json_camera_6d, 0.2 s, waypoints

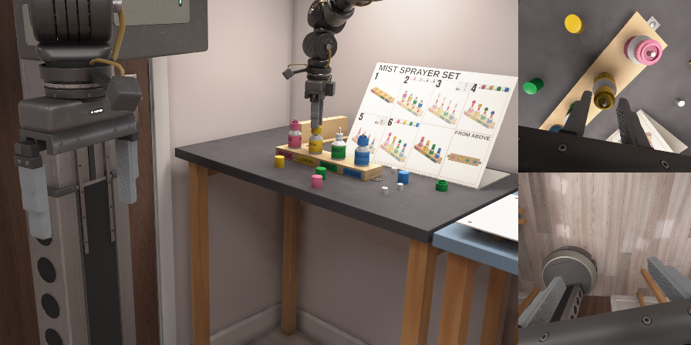R -183 37 609, -1 96 29, -52 24 -82, 110. L 159 -139 1587, -1 96 29, 32 -27 91, 35. Base. Camera 447, 1 -96 -29
{"right": {"position": [-0.183, 0.037, 0.609], "rotation": [0.857, 0.162, -0.489, -0.515, 0.244, -0.821], "gripper": 0.110}, "left": {"position": [0.159, -0.139, 1.587], "rotation": [-0.947, -0.103, 0.305, 0.322, -0.269, 0.908], "gripper": 0.035}, "base": [0.000, 0.000, 0.000]}

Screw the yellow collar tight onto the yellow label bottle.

{"right": {"position": [-0.183, 0.037, 0.609], "rotation": [0.857, 0.162, -0.490, -0.515, 0.244, -0.821], "gripper": 0.110}, "left": {"position": [0.159, -0.139, 1.587], "rotation": [-0.977, 0.052, -0.205, -0.211, -0.285, 0.935], "gripper": 0.035}, "base": [0.000, 0.000, 0.000]}
